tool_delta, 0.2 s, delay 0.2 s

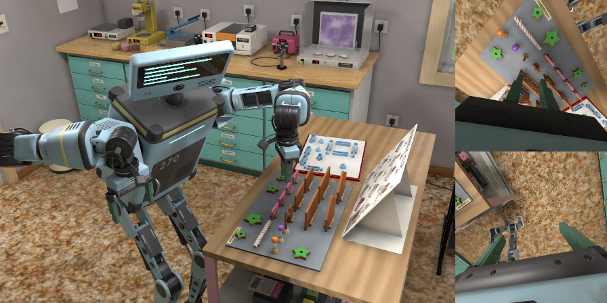R -297 751 1040, 0 100 0, -66 0 -75, 110. L 156 792 1250, 0 100 0, -18 0 98, 32. Base. Camera 1012, -2 49 87, 100 4 0

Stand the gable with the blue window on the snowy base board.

L416495523499499441500 B500500500
